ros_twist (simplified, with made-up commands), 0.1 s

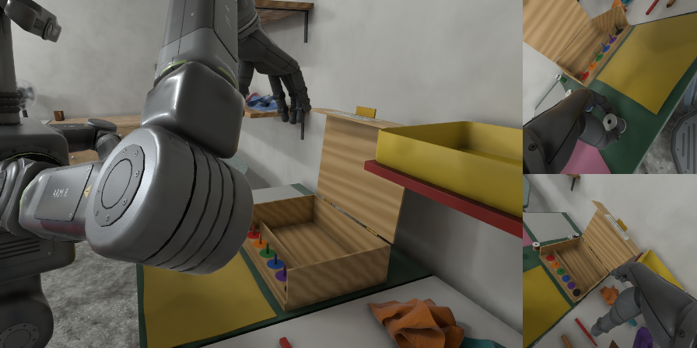R 346 -366 407, 0 0 -100, 100 0 0, 96, tips 15 -12 123, 21 106 124, 4 106 125, -13 107 122, -28 104 102. L 317 25 38, 0 -1 -100, -70 72 -1, 25, tips 16 -25 124, 24 -64 125, 6 -65 125, -10 -40 58, -21 -40 52. Base. Camera -12 -754 492, 64 70 -32, 74 -67 -1

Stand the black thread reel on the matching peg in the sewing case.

right_twist: {linear: {x: 0.000, y: 0.000, z: 0.000}, angular: {x: 0.00, y: 0.00, z: 0.00}}
right_gripper: {position: 0.096}
right_thumb: {thumb_x: 0.000, thumb_y: 0.000, thumb_z: 0.000}
right_index: {index_x: 0.000, index_y: 0.000, index_z: 0.000}
right_middle: {middle_x: 0.000, middle_y: 0.000, middle_z: 0.000}
right_ring: {ring_x: 0.000, ring_y: 0.000, ring_z: 0.000}
right_little: {little_x: 0.000, little_y: 0.000, little_z: 0.000}
left_twist: {linear: {x: 0.000, y: 0.000, z: 0.000}, angular: {x: 0.00, y: 0.00, z: 0.00}}
left_gripper: {position: 0.010}
left_thumb: {thumb_x: 0.000, thumb_y: 0.000, thumb_z: 0.000}
left_index: {index_x: 0.000, index_y: 0.000, index_z: 0.000}
left_middle: {middle_x: 0.000, middle_y: 0.000, middle_z: 0.000}
left_ring: {ring_x: -0.009, ring_y: -0.007, ring_z: -0.004}
left_little: {little_x: 0.000, little_y: 0.000, little_z: 0.000}
cmd_vel: {linear: {x: 0.000, y: 0.000}, angular: {z: 0.00}}
